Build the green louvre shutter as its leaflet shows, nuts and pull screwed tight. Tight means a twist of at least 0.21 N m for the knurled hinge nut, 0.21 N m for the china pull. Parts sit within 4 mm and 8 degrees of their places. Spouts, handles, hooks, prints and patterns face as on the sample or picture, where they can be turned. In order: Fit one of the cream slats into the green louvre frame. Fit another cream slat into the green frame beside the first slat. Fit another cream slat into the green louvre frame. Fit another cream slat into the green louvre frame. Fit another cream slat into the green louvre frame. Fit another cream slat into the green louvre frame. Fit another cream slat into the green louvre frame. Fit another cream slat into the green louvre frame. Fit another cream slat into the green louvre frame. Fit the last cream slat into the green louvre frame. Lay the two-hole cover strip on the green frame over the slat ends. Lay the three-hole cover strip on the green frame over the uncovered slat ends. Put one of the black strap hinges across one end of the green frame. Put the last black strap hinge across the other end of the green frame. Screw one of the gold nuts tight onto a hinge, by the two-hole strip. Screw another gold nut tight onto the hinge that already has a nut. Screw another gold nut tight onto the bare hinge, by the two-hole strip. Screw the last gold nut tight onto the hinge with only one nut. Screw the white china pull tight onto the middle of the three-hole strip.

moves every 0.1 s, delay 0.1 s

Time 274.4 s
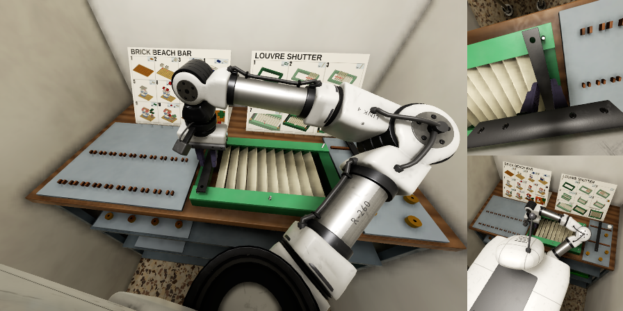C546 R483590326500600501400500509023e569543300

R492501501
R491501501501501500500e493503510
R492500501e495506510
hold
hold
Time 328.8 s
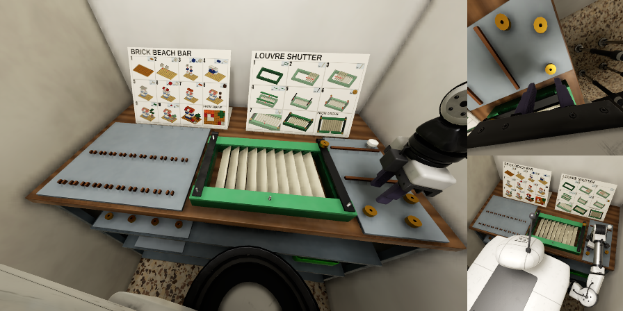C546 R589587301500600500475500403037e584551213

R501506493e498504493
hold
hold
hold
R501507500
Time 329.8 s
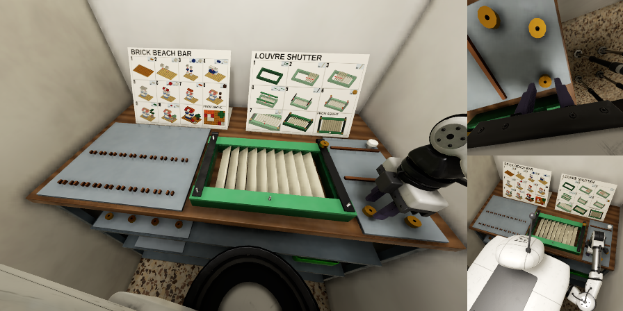C546 R590599297500600500483500402037e584556208

R500509500
hold
R500500500
hold
hold
R500500500500500500478
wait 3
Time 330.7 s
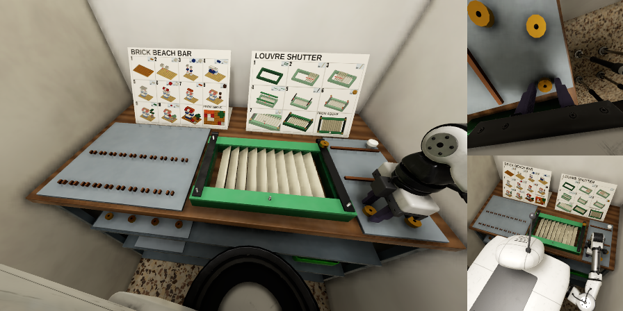C546 R590601297500600500483500401037e584558208

hold
hold
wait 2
R500494500
R500487500500498500500
R500480500500492500500
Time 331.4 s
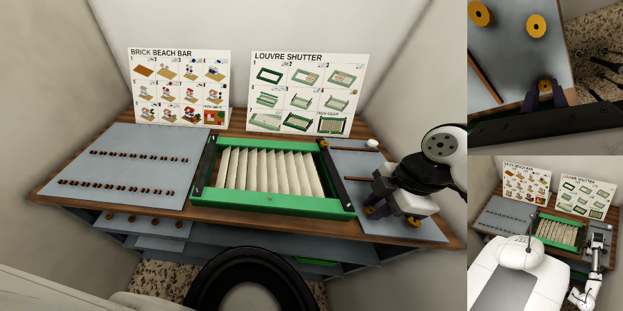C546 R590600297500600500483500401025e584557208

R500477500500484500500e500493505
R499476499500474499500e496485502
R496477497500466499500e494483499
R490478493500458500500e494489496
R485481490499452500500e493492492
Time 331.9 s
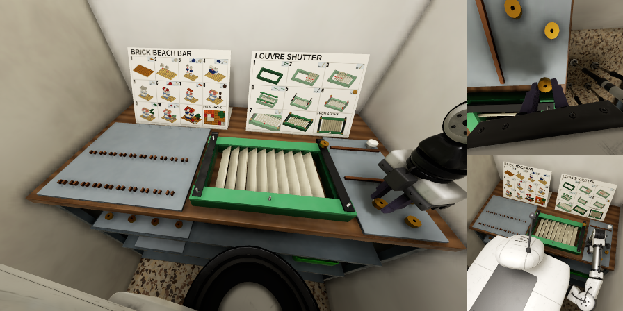C546 R589589296500600500523500403025e582552208

R479488486499449500500e490492487
R476494485500449500500e491498485
R477499486500454501500e497510488
R479501489500460501500e502517493
R482502492500467500500e504517497
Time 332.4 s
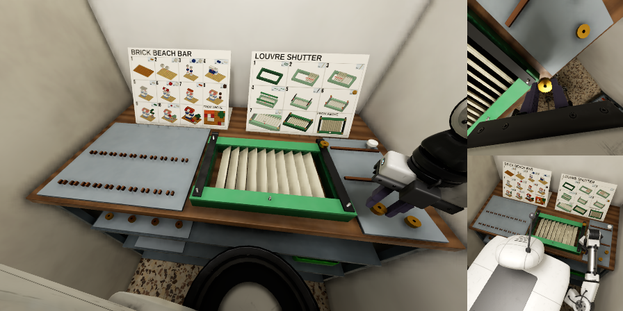C546 R578585290500600500588500453025e580553202

R484502494500474500500e504514499
R486503497499483500500
R488504499499491500500
R492502500500496500500
hold
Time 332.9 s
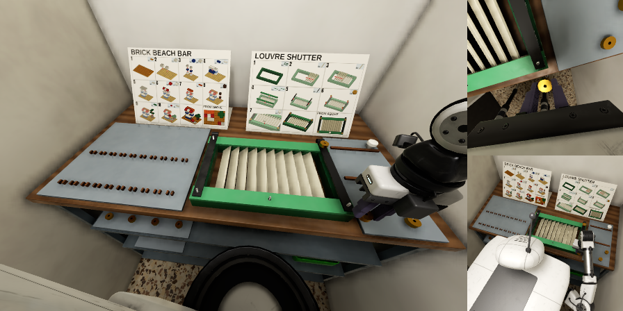C546 R571586287501600500599499484025e581557202

hold
hold
R501500506
R502500512
R502500519e507492517
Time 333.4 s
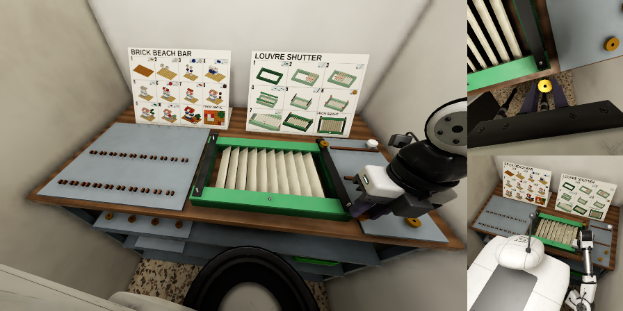C546 R571586290500600500599500485025e582557204

R503501521e507491519
R502503518
R502505512
R501506506
R500506502
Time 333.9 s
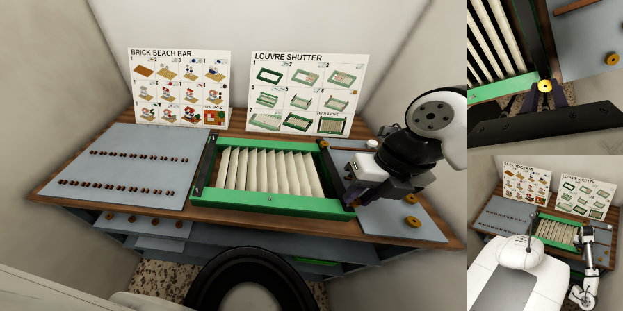C546 R572588297500600500599500485025e585556211

R500507500
R500507500
R500506500
R500504500
R500503500
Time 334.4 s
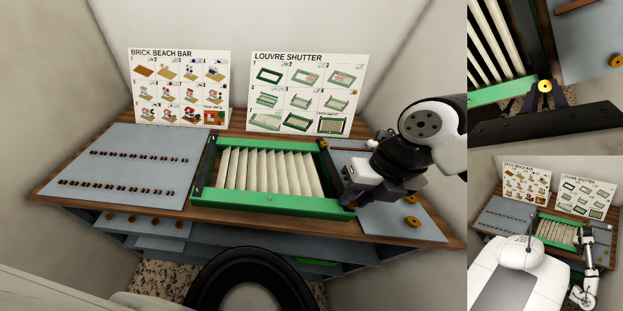C546 R572591297500600500599500485025e586557211

R500501500
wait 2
R500501500500516500500e495489496
R500500500500534500500
R500500500500549500500e487473493
R500500500500555501500e484469492
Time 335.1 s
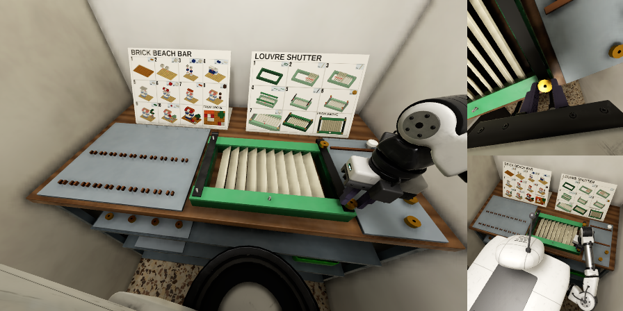C546 R572591297500600500590500457025e583552209

R500500500500559500500e488478495
R500500500500560500500e494489498
R500500500500561500500e498497499
R500500500500561500500e501501500
R500500500500560500500e502503500
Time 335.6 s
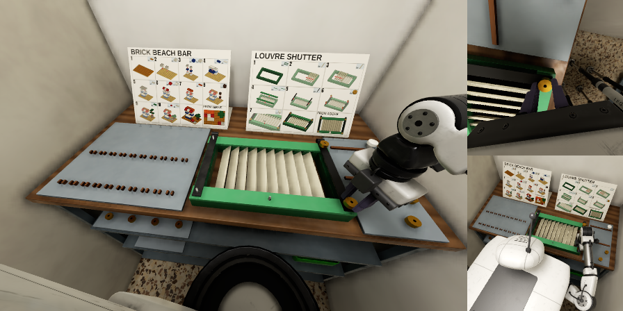C546 R572591297500600500520500402025e579545207

R500500500500560500500e500499500
R500500500500560500500e501501501
R500500500501560500500e501503500
R500500500501560500500e499500498
R500500500501561500500e499499499
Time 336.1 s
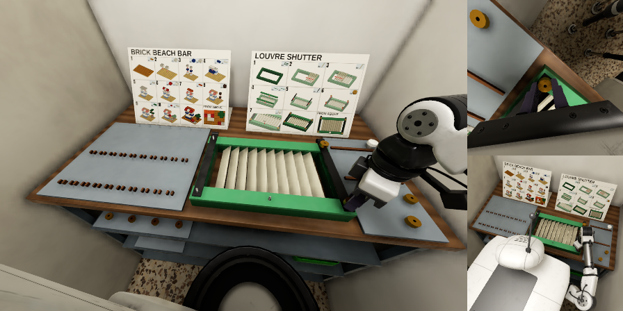C546 R572591297500600500419500442025e580546208

R500500500500561500500e501502500
R500500500500560500500e499497500
R500500500500560500500e499498499
R500500500500561500500e500500499
R500500500500561500500e499499498
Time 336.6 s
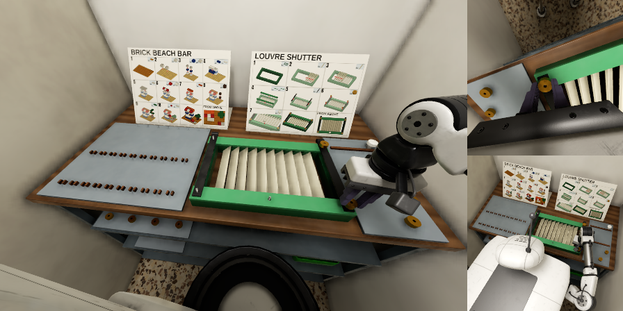C546 R572591297500600500409500542025e580545208

R500500500501560500500e499499499
R500500500501560500500e501503499
R500500500500560500500e501502499
R500500500500561501500e499499499
R500500500501561501500e500501499
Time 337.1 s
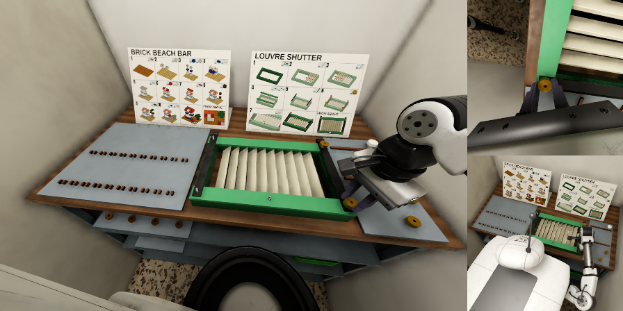C546 R572591297500600500491500600025e579545207

R500500500501560500500e501503500
R500501500500559500510e499499500
R500501500500554500509e499499499
R500501500500545500500e500500499
R500500500500527500500
